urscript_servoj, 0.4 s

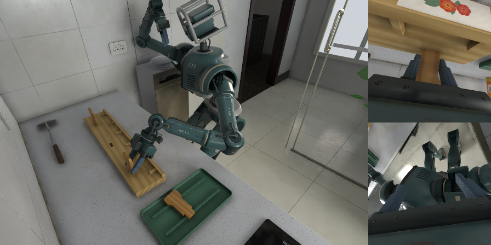R joints 107 48 -31 120 151 -111 116, 178 -177 737, -7 40 -91, -17 -91 -38, 110. L joints 36 62 -28 111 42 -79 47, 540 395 441, 65 17 -74, -27 96 -1, 41. Torso joints 248. Base. Camera 548 1011 1057, -29 -76 -58, -92 38 -3
servoj([1.8748, 0.8365, -0.5409, 2.1010, 2.6400, -1.9370, 2.0163]) # right
rq_move(0) # right
servoj([0.6285, 1.0821, -0.4838, 1.9316, 0.7309, -1.3749, 0.8158]) # left
rq_move(161) # left
set_torso([0.248])
set_base([0.000, 0.000, 0.0000])

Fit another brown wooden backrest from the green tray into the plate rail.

servoj([1.8749, 0.8372, -0.5402, 2.1019, 2.6409, -1.9367, 2.0165]) # right
servoj([0.6393, 1.0797, -0.4823, 1.9261, 0.7456, -1.3869, 0.8076]) # left
rq_move(182) # left
set_base([0.000, 0.000, 0.0001])
